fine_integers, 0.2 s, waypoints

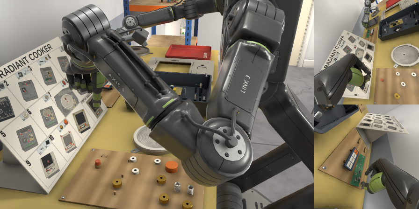R 586 -246 58, 49 0 -87, 15 98 9, 12, tips 15 28 124, 15 66 125, 6 44 75, -10 40 67, -22 39 59. L 382 315 197, 0 -1 -100, -53 85 -1, 0, tips 13 -39 123, 19 -49 125, 6 -44 68, -10 -41 61, -21 -40 55. Base. Camera 130 866 506, 17 -86 -47, -98 -19 0
58552,-24572,5765,2349,26207,637,1214,1483,2761,12450,1500,6598,12496,626,4352,7482,-969,4023,6657,-2153,3902,5933,38154,31549,19731,8713,-30153,136,0,1324,-3901,12273,1904,-4937,12510,642,-4385,6839,-967,-4093,6085,-2106,-4047,5485,0,0,0

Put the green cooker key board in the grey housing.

58448,-24575,4764,2232,26143,692,1240,1532,2733,12500,1469,6650,12501,619,4344,7482,-972,4028,6685,-2138,3903,5918,38170,31540,19722,8711,-30152,146,0,1356,-4199,12176,1842,-5125,12512,640,-4386,6855,-976,-4093,6138,-2068,-4055,5475,4,3,2
